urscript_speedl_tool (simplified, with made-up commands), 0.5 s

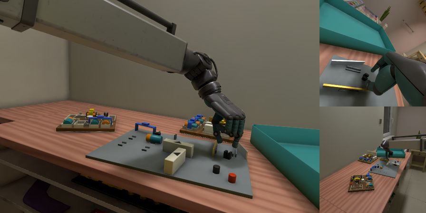R 202 185 541, 1 100 0, 74 -1 -67, 12, tips 16 26 122, 15 69 123, 6 36 87, -8 31 78, -19 32 70. Base. Camera 244, 1 18 98, 100 -6 0

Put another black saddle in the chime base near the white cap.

speedl(in_tool([0.004, 0.008, 0.048, 0.00, -0.02, -0.02]), a=5)
rq_move(221)
set_thumb([0.000, 0.000, 0.000])
set_index([0.000, 0.000, 0.000])
set_middle([0.000, 0.000, 0.000])
set_ring([0.000, 0.000, 0.000])
set_little([0.000, 0.000, 0.000])
set_base([0.000, 0.000, 0.000])
